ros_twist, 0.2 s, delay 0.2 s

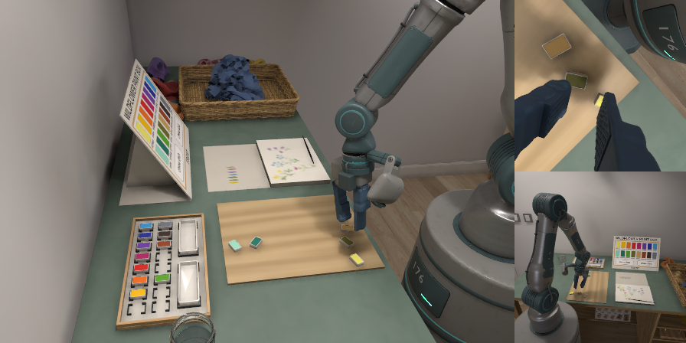R 315 -83 86, -11 21 -97, -45 86 24, 31. Base. Camera 680 552 671, -16 -82 -55, -98 17 4

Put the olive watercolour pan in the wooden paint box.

twist: {linear: {x: -0.003, y: 0.001, z: 0.001}, angular: {x: 0.00, y: 0.00, z: 0.00}}
gripper: {position: 0.031}
cmd_vel: {linear: {x: 0.000, y: 0.000}, angular: {z: 0.00}}
